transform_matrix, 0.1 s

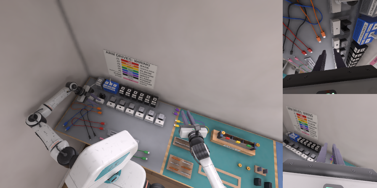R 499 -263 437, 83 34 -44, 38 -93 0, 21. L 489 377 134, 16 -50 -85, 99 2 17, 31. Base. Camera 55 -134 1274, 48 16 -86, 36 -93 3
right matrix: 0.408 0.377 0.831 0.499 0.164 -0.926 0.339 -0.263 0.898 -0.002 -0.440 0.437; gripper: 0.021
left matrix: 0.064 0.985 0.159 0.489 0.865 0.025 -0.502 0.377 -0.498 0.170 -0.850 0.134; gripper: 0.031
base: 0.000 0.000 0.000

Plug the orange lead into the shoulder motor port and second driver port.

right matrix: 0.409 0.376 0.831 0.499 0.164 -0.926 0.339 -0.263 0.898 -0.002 -0.440 0.437
left matrix: -0.079 0.991 0.108 0.485 0.830 0.125 -0.543 0.395 -0.552 0.047 -0.833 0.089
